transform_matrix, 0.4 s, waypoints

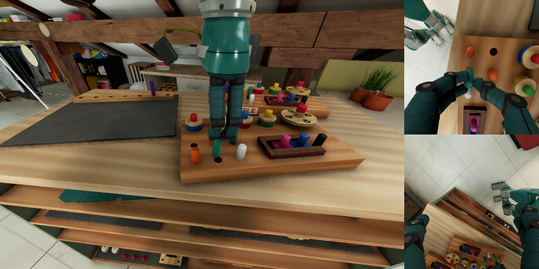R 360 -295 335, 0 0 -100, -98 21 0, 126, tips 0 -75 146, 12 74 147, -12 74 147. L 329 188 105, 0 -1 -100, 62 79 -1, 6, tips 0 11 146, 12 -11 146, -12 -13 147. Base. Head 46 36. Camera 169 63 238, 56 58 -59, 72 -70 0
right matrix: -0.206 -0.979 0.000 0.360 -0.979 0.206 0.004 -0.295 -0.004 0.000 -1.000 0.335; gripper: 0.126; thumb: 0.000 -0.075 0.146; index: 0.012 0.074 0.147; middle: -0.012 0.074 0.147
left matrix: -0.787 0.616 -0.005 0.329 0.616 0.787 -0.005 0.188 0.000 -0.007 -1.000 0.105; gripper: 0.006; thumb: 0.000 0.011 0.146; index: 0.012 -0.011 0.146; middle: -0.012 -0.013 0.147
base: 0.000 0.000 0.000
head: 0.800 0.627

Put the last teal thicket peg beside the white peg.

right matrix: -0.206 -0.979 -0.003 0.360 -0.979 0.206 0.011 -0.295 -0.010 0.005 -1.000 0.335
left matrix: -0.793 0.609 -0.001 0.330 0.609 0.793 -0.003 0.186 -0.002 -0.003 -1.000 0.099; gripper: 0.000; thumb: 0.000 0.004 0.143; index: 0.012 -0.007 0.145; middle: -0.012 -0.006 0.144
head: 0.782 0.619
